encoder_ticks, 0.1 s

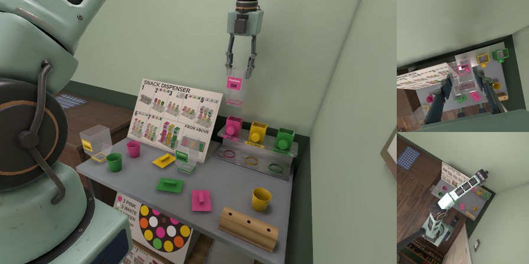R joints -9 43 -34 58 26 77 -20, 675 -85 375, 16 1 -99, 0 -100 -1, 57. Torso joints 388. Base. Camera -32 -270 506, 80 37 -48, 45 -89 5
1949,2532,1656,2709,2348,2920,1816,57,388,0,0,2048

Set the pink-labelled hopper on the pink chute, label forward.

1952,2562,1649,2732,2376,2867,1786,48,389,0,0,2048
